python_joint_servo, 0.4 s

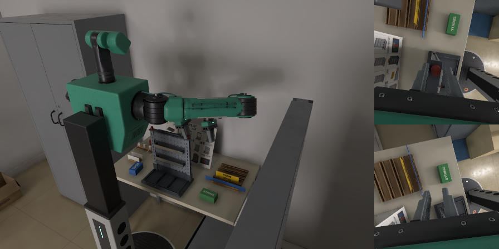R joints 85 55 -109 111 83 -93 -28, 457 -345 351, -27 -30 -92, -96 11 25, 22. L joints 49 -4 -71 99 50 -97 -3, 411 -201 372, 0 -27 -96, -100 1 0, 30. Torso joints 923. Base. Camera -706 -856 1149, 76 44 -48, 49 -87 -4
right.servo_j([1.487, 0.959, -1.903, 1.942, 1.449, -1.625, -0.488])
right.gripper.move(0.022)
left.servo_j([0.848, -0.071, -1.239, 1.720, 0.867, -1.688, -0.061])
left.gripper.move(0.030)
torso.move(0.923)
base.move(0.000, 0.000, 0.000)

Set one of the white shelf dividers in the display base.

right.servo_j([1.487, 0.959, -1.903, 1.941, 1.449, -1.624, -0.488])
left.servo_j([0.858, -0.077, -1.230, 1.724, 0.877, -1.703, -0.055])
